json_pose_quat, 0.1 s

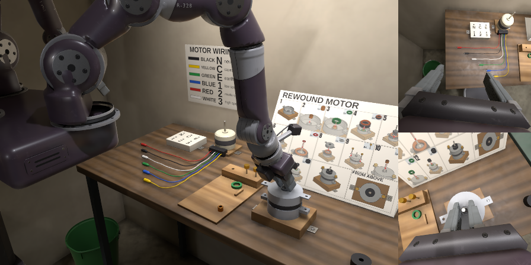R 442 -446 113, 53 -14 -84, -26 -97 -1, 21. L 402 256 293, 48 -11 -87, -22 -98 1, 94. Base. Camera -279 -745 571, 72 58 -37, 61 -79 -5
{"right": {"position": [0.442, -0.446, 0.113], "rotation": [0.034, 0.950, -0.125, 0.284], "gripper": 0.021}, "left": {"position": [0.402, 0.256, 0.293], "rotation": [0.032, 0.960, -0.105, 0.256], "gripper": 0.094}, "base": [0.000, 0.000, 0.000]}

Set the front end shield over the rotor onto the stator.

{"right": {"rotation": [0.034, 0.950, -0.125, 0.285], "gripper": 0.031}}
